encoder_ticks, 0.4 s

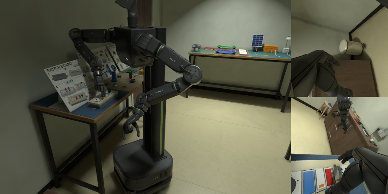R joints 95 36 -138 138 20 -29 53, 278 -43 74, 3 1 -100, 12 99 2, 73, tips 12 -3 104, 20 82 106, 6 82 106, -9 34 56, -19 34 49. L joints -53 53 -4 128 -26 -51 45, 262 378 -28, 9 50 -86, -98 18 0, 43, tips 12 -1 104, 13 -77 105, 6 -37 62, -8 -34 55, -18 -33 50. Torso joints 755. Base. Camera 605 1152 567, -45 -80 -40, -87 49 -1
3133,2463,480,3617,2271,1720,2657,73,12,-3,104,20,82,106,6,82,106,-9,34,56,-19,34,49,1443,2653,2003,3509,1754,1466,2563,43,12,-1,104,13,-77,105,6,-37,62,-8,-34,55,-18,-33,50,755,0,0,2048

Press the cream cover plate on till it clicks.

3200,2438,414,3617,2329,1820,2560,73,13,-3,104,20,82,106,6,81,105,-9,33,56,-18,34,49,1440,2655,2005,3513,1756,1464,2563,43,12,-1,104,13,-78,105,6,-37,61,-8,-34,55,-18,-33,50,754,0,0,2048
